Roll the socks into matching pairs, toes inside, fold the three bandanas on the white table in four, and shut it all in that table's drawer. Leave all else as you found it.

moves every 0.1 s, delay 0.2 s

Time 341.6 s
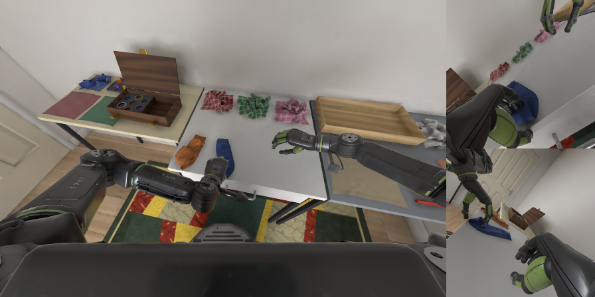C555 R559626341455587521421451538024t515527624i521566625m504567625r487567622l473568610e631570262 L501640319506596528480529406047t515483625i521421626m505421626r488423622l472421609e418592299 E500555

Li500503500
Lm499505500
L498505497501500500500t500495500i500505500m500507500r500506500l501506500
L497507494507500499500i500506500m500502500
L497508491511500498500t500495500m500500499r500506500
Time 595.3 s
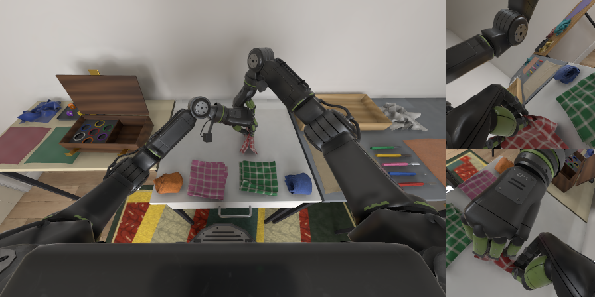C555 R527610369543590494410543496000t515534624i519549625m504548625r487547621l472549609e569570315 L527610348543589515410543506000t514461625i522447626m504450627r487452622l472451609e433600297 E500555

R473514499501500504500 L473515499500500504500
R473516499501500506500 L474516499500499505500
R475518499500500507500 L475517499500499506500
R477519499500500507500 L476519499500499507500
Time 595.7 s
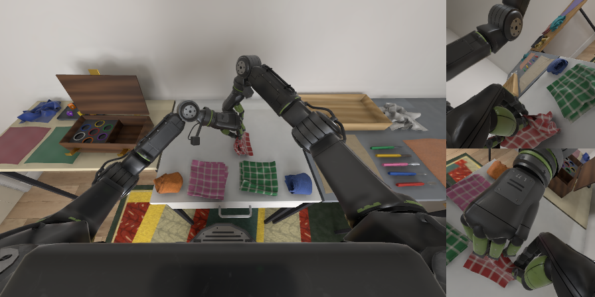C555 R515616369538592494408538496000t515534624i519549625m504548625r487547621l472549609e562572315 L516615348539591515408538505000t514461625i522447626m504450627r487452622l472451609e426601294 E500555

R478520499500501507500 L478521499500499507500
R480520499501501507500 L480521499500499507500
R483520499501500507500 L482521499500499507500
R485519499500500506500 L485519499500499507500
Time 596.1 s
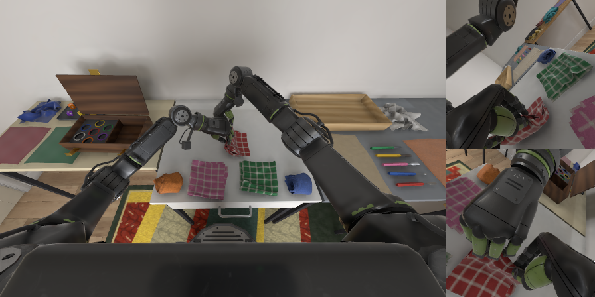C555 R505624369529596493404529497000t515534624i519549625m504548625r487547621l472549609e556575314 L505624348529594516404529504000t514461625i522447626m504450627r487452622l472451609e420601291 E500555

R487518499500500506500 L486518499500499506500
R488517499501501505500e494501499 L488517498500499505500
R490516499501501505500e495498502 L489516499500499505500
R490513499500500505500e494496501 L490514499500499504500
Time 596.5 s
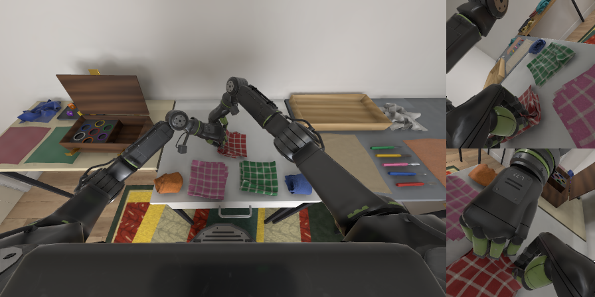C555 R498632369520598493402520497000t515534624i519549625m504548625r487547621l472549609e551579313 L498632348520597516402520502000t514461625i522447626m504450627r487452622l472451609e416601289 E500555

R491511499500500504500e492496501 L491512499500499504500
R495506499 L495507499
R499502499501500501500
hold
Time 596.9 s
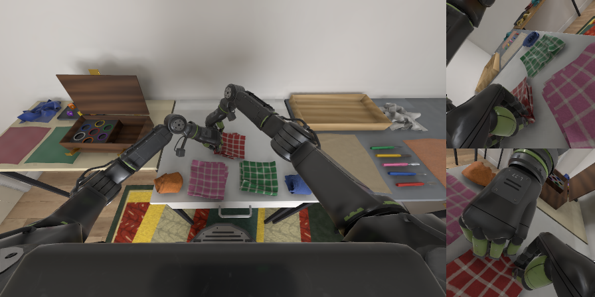C555 R493637369515599493401514498000t515534624i519549625m504548625r487547621l472549609e549578313 L494637348514598516401514501000t514461625i522447626m504450627r487452622l472451609e414602287 E500555

R502501499
hold
hold
hold
hold
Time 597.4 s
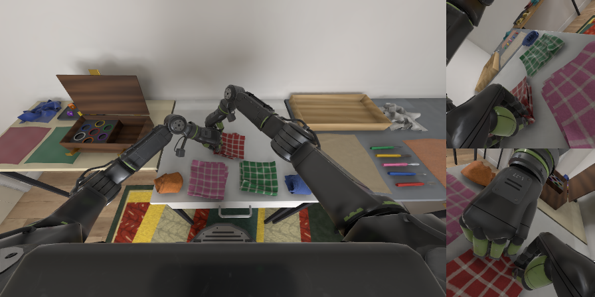C555 R493638369514599494401514498000t515534624i519549625m504548625r487547621l472549609e549579312 L494638348514598516401514501000t514461625i522447626m504450627r487452622l472451609e414602287 E500555

L502500499
hold
L501501499
hold
R501496499 L500497499
R501489500500500501500e505491504 L501489499500500501500
R502481500500500502500 L501481499500500503500
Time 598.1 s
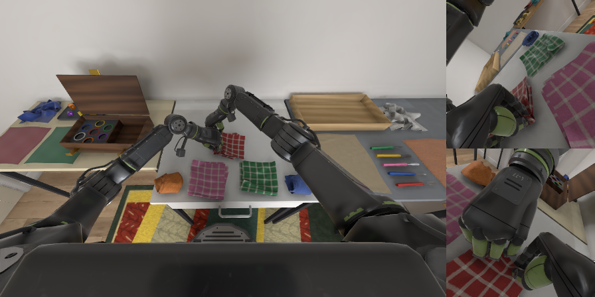C555 R493638369514599494401514498000t515534624i519549625m504548625r487547621l472549609e549579312 L494638348514598516401514501000t514461625i522447626m504450627r487452622l472451609e415602287 E500555

R502477499500501503500 L500477499
R502474499500501503500 L500474499500500503500
R501470499499500503500 L500471499499500503500
R500467499499500504500 L499468498499500504500
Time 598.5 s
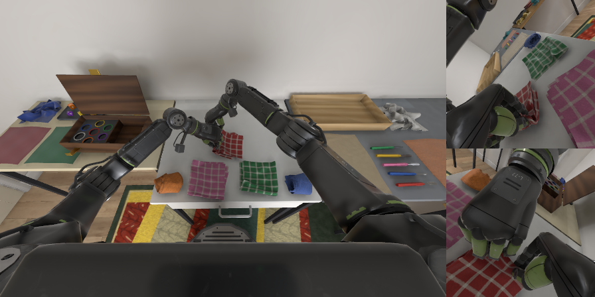C555 R493630369511599494401511498000t515534624i519549625m504548625r487547621l472549609e553576314 L494630348512598516401512501000t514461625i522447626m504450627r487452622l472451609e414599289 E500555

R499465499500500504500 L498466498500500504500
R498465499500500503500 L498465499500500503500
R497466499500500503500 L497466499500499503500
R496469499500500503500e501483504 L496470498500499503500
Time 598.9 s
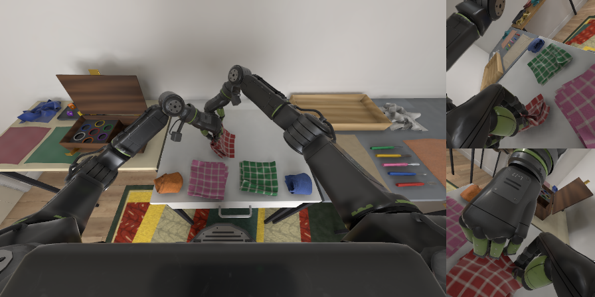C555 R493617369506600493400506499000t515534624i519549625m504548625r487547621l472549609e557572315 L493617348506599516400506501000t514461625i522447626m504450627r487452622l472451609e414593295 E500555

R496473499500500503500 L495474498500500503500
R496476499500501503500 L496477499500500503500
R495479499 L496480499
R497486499500500501500 L497486498500500501500
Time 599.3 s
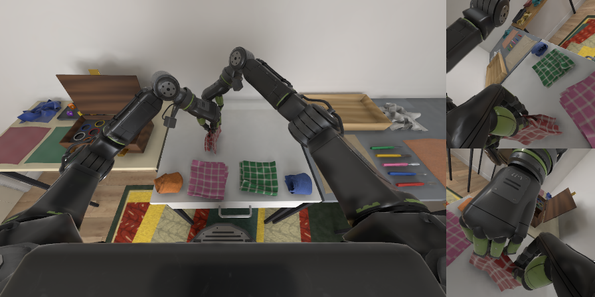C555 R491603369502600493400502499000t515534624i519549625m504548625r487547621l472549609e558567317 L491603348502599516400502500000t514461625i522447626m504450627r487452622l472451609e413586299 E500555

R499494499 L498494498
R500499499 L500499499
hold
hold
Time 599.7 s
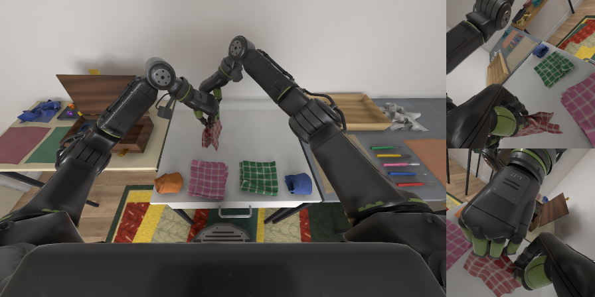C555 R489597369500600493400500499000t515534624i519549625m504548625r487547621l472549609e557564317 L489597348500599516400500500000t514461625i522447626m504450627r487452622l472451609e413582301 E500555

R513497499 L514496498500499501500
R519495498 L520494498
R496503499500500501500 L496503498
R470511499 L470511499
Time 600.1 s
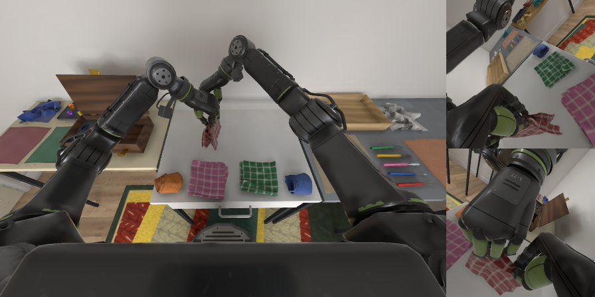C555 R491596369500600493400500499000t515534624i519549625m504548625r487547621l472549609e559564317 L491596348500599516400500499000t514461625i522447626m504450627r487452622l472451609e415582302 E500555

R490503498 L489503499
R523491499 L522493498
R512498500 L510498499
R482509499 L481509499
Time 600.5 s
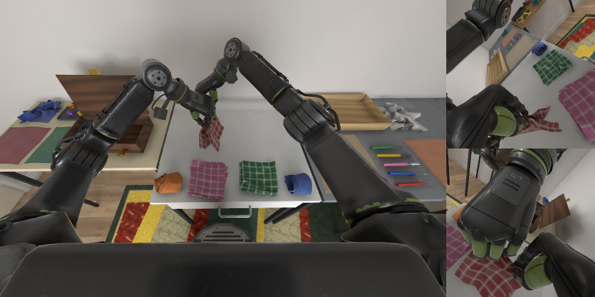C555 R487597369500600493400500499000t515534624i519549625m504548625r487547621l472549609e556564317 L488597348500599516400500499000t514461625i522447626m504450627r487452622l472451609e413582300 E500555

R493503498 L492503498
R522491498e522495501 L522493498
R512497499 L511497499
R483507500 L481508499
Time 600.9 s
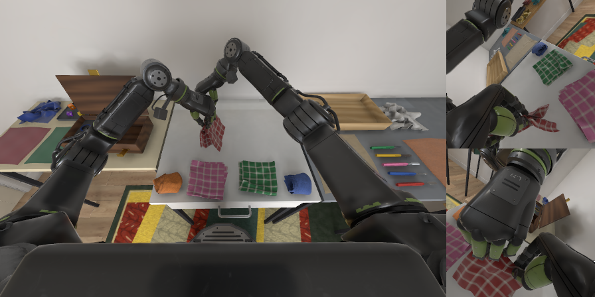C555 R487597369500600493400500499000t515534624i519549625m504548625r487547621l472549609e555565317 L488597348500599516400500499000t514461625i522447626m504450627r487452622l472451609e412583300 E500555

R483506499 L481506499
R504498498 L502499498
R514497499 L512497499
L509499499
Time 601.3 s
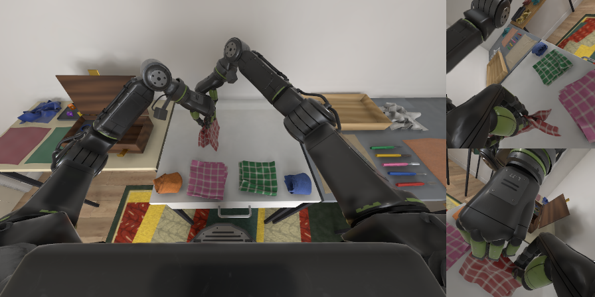C555 R486598369500600493400500499000t515534624i519549625m504548625r487547621l472549609e554564317 L486598348500599516400500499000t514461625i522447626m504450627r487452622l472451609e411583300 E500555

hold
hold
hold
hold
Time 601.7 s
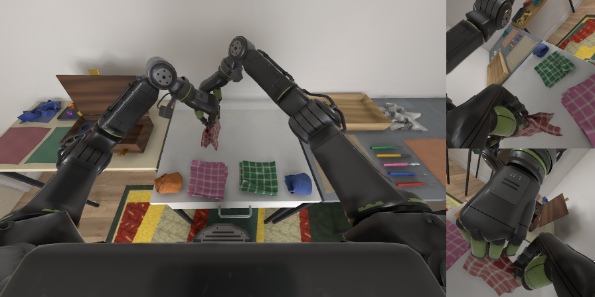C555 R489597369500600493400499499000t515534624i519549625m504548625r487547621l472549609e557564317 L489597348499599516400499499000t514461625i522447626m504450627r487452622l472451609e413582301 E500555

hold
R502500499
hold
hold
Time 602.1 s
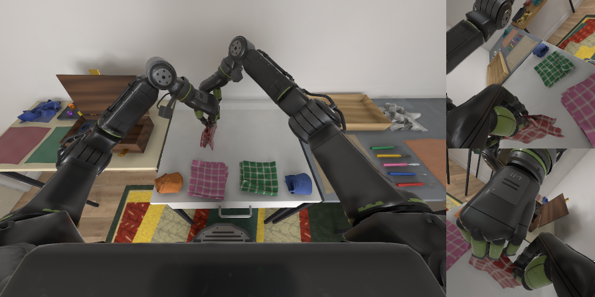C555 R489597369500600493400500499000t515534624i519549625m504548625r487547621l472549609e557564317 L490597348500599516400500499000t514461625i522447626m504450627r487452622l472451609e414582301 E500555

R502502498500500504500 L502502498500499504500
R503505498500501508500 L503504498500498508500
R505506498500501509500 L504506499500498510500
R507507498501501510500 L505507499500498510500
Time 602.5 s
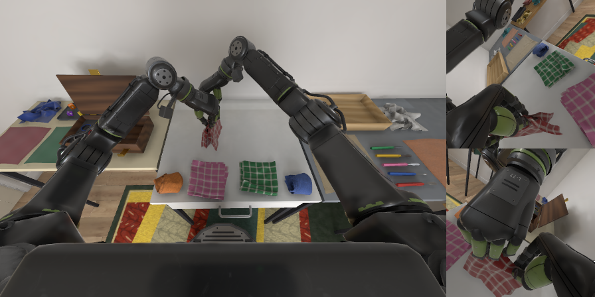C555 R489597369498600493400498499000t515534624i519549625m504548625r487547621l472549609e558565317 L490597348497599516400498499000t514461625i522447626m504450627r487452622l472451609e414582302 E500555

R508509498501501511500 L506509499500498510500
R510511499500501511500 L508510499500499511500
R516513499500501511500 L515513499500499511500
R523515499500500511500 L523515500500498510500
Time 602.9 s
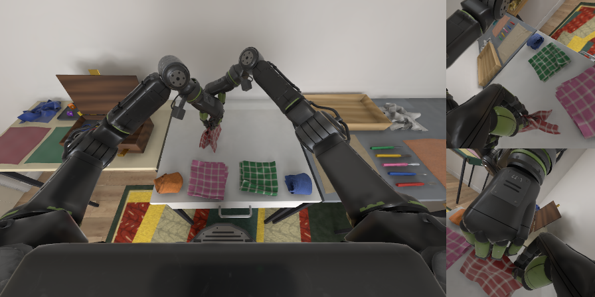C555 R491600369483598494401483500000t515534624i519549625m504548625r487547621l472549609e565573315 L491600348482597515402483496000t514461625i522447626m504450627r487452622l472451609e418579305 E500555

R528516500500500508500 L528516500500498508500
R529516500500500505500 L530516499500499506500
R529516499500500503500 L529516499
R529516498 L529516499
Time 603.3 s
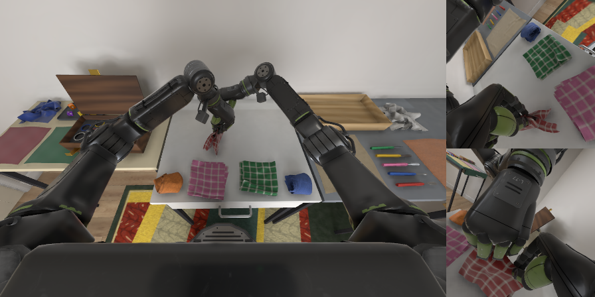C555 R499606369469595493405469501000t515534624i519549625m504548625r487547621l472549609e572581310 L498606348468594514405468494000t514461625i522447626m504450627r487452622l472451609e429578309 E500555

R528517498500500498500 L529517499501500498500e521503502
R528517499500500496500 L529518498501501496500
R527519499500500496500e511497498 L528518499500501495500
R526519499500499496500 L526520499500501495500
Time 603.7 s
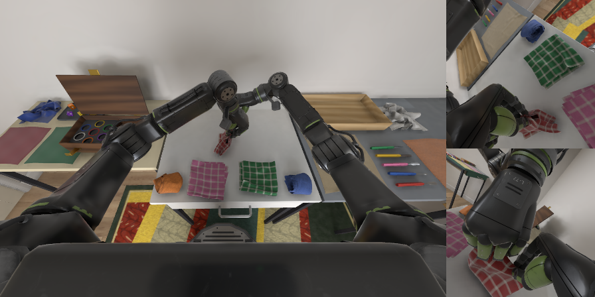C555 R511612369467594494406467501000t515534624i519549625m504548625r487547621l472549609e579585307 L511613348466593514406466494000t514461625i522447626m504450627r487452622l472451609e440579311 E500555

R525520499500499495500 L524521499501500495500
R522521499500500495500 L521521499501500495500
R519520499500500496500 L519520499500501495500
R517519499500500496500 L517520499500501495500
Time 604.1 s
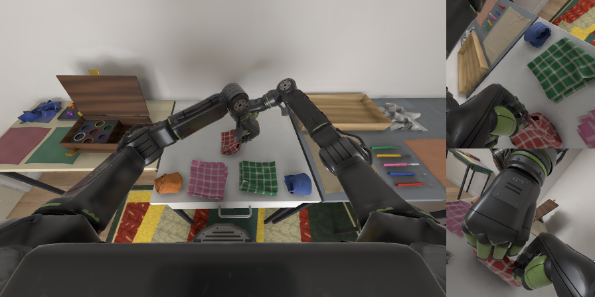C555 R523621369473596493404473501000t515534624i519549625m504548625r487547621l472549609e583585305 L523621348472595514404472494000t514461625i522447626m504450627r487452622l472451609e447583310 E500555

R516518499500500495500 L516519499500501495500
R514517499500499495500 L514518499500501495500
R512516499500499495500 L512516499501501495500
R511515499500500495500 L511515499501500495500e504502499
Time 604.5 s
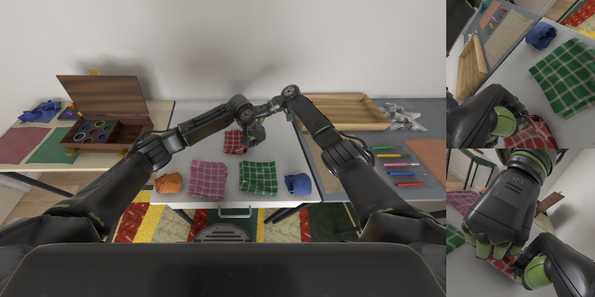C555 R531629369479597493402479501000t515534624i519549625m504548625r487547621l472549609e585586304 L531629348478597514402479496000t514461625i522447626m504450627r487452622l472451609e452587308 E500555

R510514499500500496500 L510514499500500496500e503496502
R509513499500500497500 L509513499500500497500e504495503
R504508499 L505508499e502497502
hold
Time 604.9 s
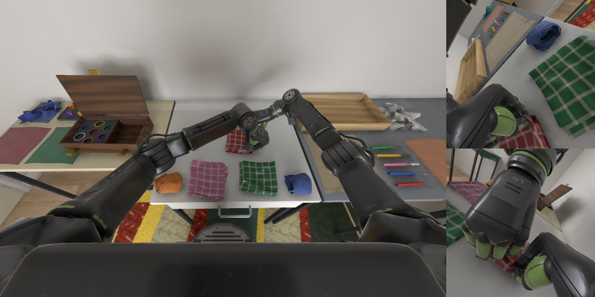C555 R537636369485599493401485500000t515534624i519549625m504548625r487547621l472549609e585586304 L537636348484598515401485496000t514461625i522447626m504450627r487452622l472451609e454588307 E500555

hold
hold
hold
R500500499
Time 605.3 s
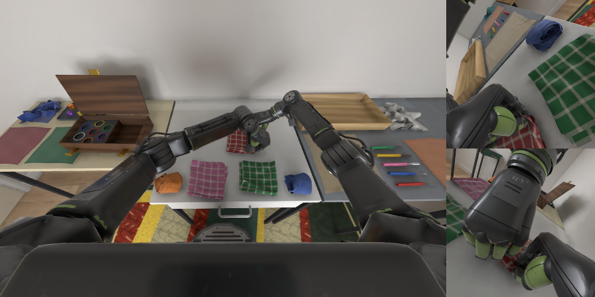C555 R538637369486599493401486500000t515534624i519549625m504548625r487547621l472549609e584586304 L538637348486598515401486496000t514461625i522447626m504450627r487452622l472451609e455587307 E500555

L498501499
hold
hold
hold
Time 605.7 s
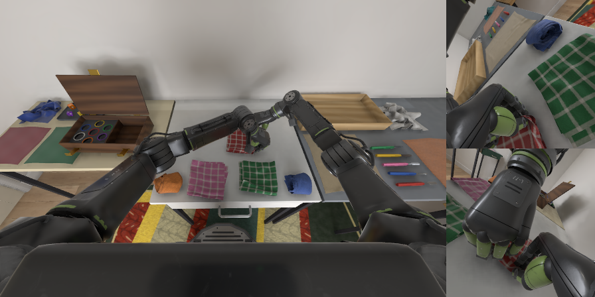C555 R538637369486599493401486500000t515534624i519549625m504548625r487547621l472549609e584586304 L538638348486598515401486496000t514461625i522447626m504450627r487452622l472451609e454587307 E500555

R500500499500500499500t501515495i501490496m500498499r500502501l500502500 L499501499500501499500t503482493i498509496m500506496r500499500l500498500
R500500499500500498500t500506498i502502500m500507500r500508501l499507501 L500501499501501497500t502495497i499500499m500497498r500493500l499493501
R501500499500500497500t500495500i502514501m500517502r499519502l499518501 L501500499501501496500t501509499i500486501m500487499r500482500l499483501
R501500500500499496500t499491500i500518500m500514500r499519500l500516500 L501500499500501496500t501514500i500486500m501484499r500481500l500481500
R502499500500499496500t499488501i500516500m500513500r501514500 L502499499500501496500t501516501i500486499m501485500
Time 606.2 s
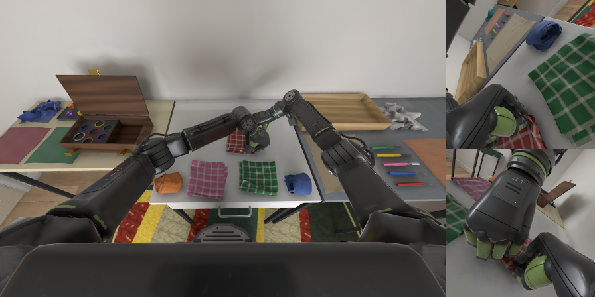C555 R539637369488599493401488500001t516535624i521551626m504552625r487551622l472553610e585586304 L538638348488598516401489497000t514460624i521445626m503447626r487449622l472447610e454588307 E500555

R502498500500500496500t500493501r501506499l501507499 L502498499500501496500t500509501i500495499m500492500r500494500
R503497500500500497500t500498500i500503500 L503497498500500497500t500503500l501497500
R503496500500500497500 L503496498500500497500
R503494500500500497500 L504494498500501497500
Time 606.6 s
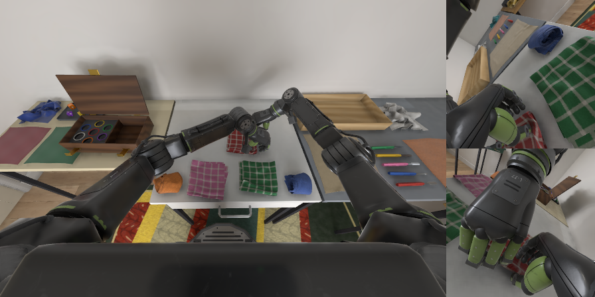C555 R540637370494600493400494500028t515525625i521568626m504568625r487568622l472568609e584585305 L540637348494599516400494499029t515475625i521431625m504431625r487432622l472430609e453589306 E500555

R504491500501499497500l500501500 L503492498500501497500
R503488500501499497500 L503488498500500497500
R503485500500500497500 L502485499500500498500
R501482500 L501482498
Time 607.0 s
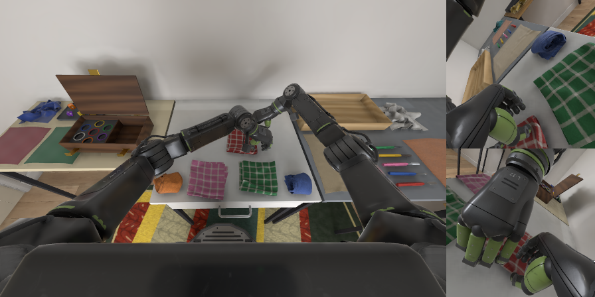C555 R542634370498600493400498499028t515526624i521569626m504568625r487568622l472571609e585583305 L542634348498599515400499499029t515475624i521431625m504431625r487432622l473429610e452589306 E500555

R500483499 L500482498
R499489499 L499489499
hold
R499500499
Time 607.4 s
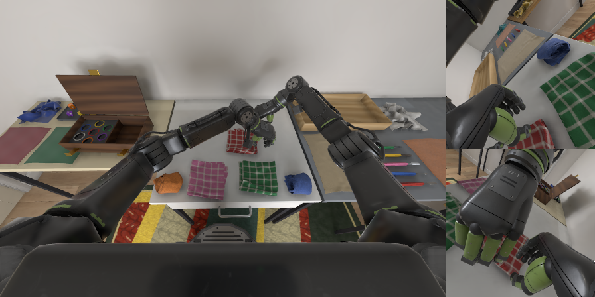C555 R543627371500600493400500499028t515525624i521569626m504568625r487568622l472571609e587580306 L542627347500599516400500499029t515475624i521431625m504431625r487432622l473429610e452587308 E500555

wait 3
R498500499
hold
R498500499
hold
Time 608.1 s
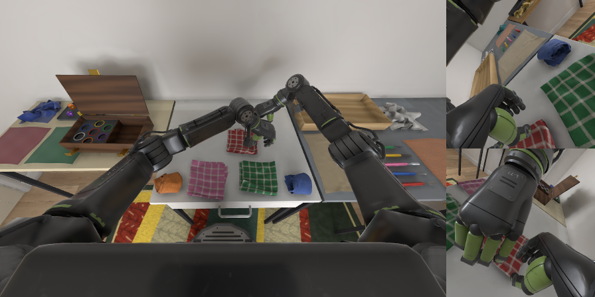C555 R543626371500600493400500499028t515525624i521569626m504568625r487568622l472571609e587580306 L542626347500599515400500499029t515475624i521431625m504431625r487432622l473429610e452587308 E500555

hold
hold
R502497498500502500500 L491496499500499499500
R504494499501504500500 L483491499
R506492499501505500500 L479489499500498499500
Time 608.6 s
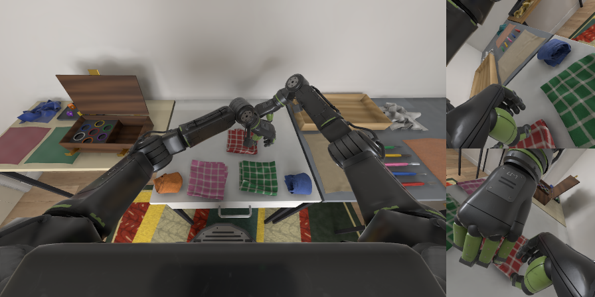C555 R543626371500600493400500499028t515525624i521569626m504568625r487568622l472571609e587580306 L542626347500599515400500499029t515475624i521431625m504431625r487432622l473429610e452587308 E500555

R506492499501505500500 L478489499499498498500
R507491500501506500500e511494497 L476489500499498498500
R508491500501507500500 L474489500498498499500
R508491499501507500500 L472489501498498499500
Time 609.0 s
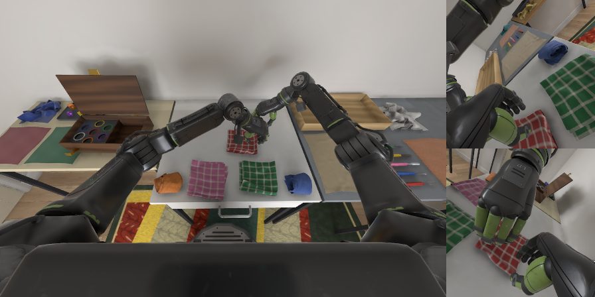C555 R545622371499600494400500507028t515525624i521569626m504568625r487568622l472571609e591580304 L533621348502599515400502497029t515475624i521431625m504431625r487432622l473429610e444587308 E500555

R507493499501508500500 L469490501499498498500
R507494499501509500500 L467492501499497498500
R507495499501509500500 L465495502498497498500
R507498499501511500500 L465498504498497497500
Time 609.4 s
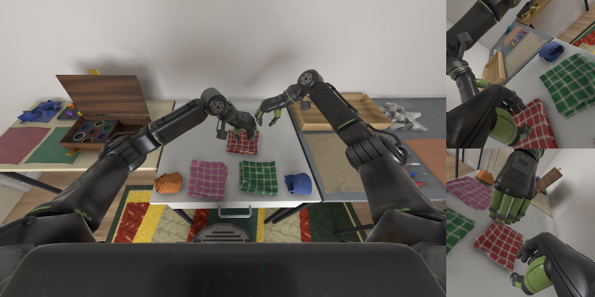C555 R549619371499600496402500518028t515525624i521569626m504568625r487568622l472571609e596578302 L521617348504599513400504493029t515475624i521431625m504431625r487432622l473429610e433587306 E500555

R507500499502514501500 L465500506498496496500e472499490
R506501498502515501500 L465501509497495495500
R506501498502515501500 L465502511497495495500
R505502499502514502500 L467503514498496495500
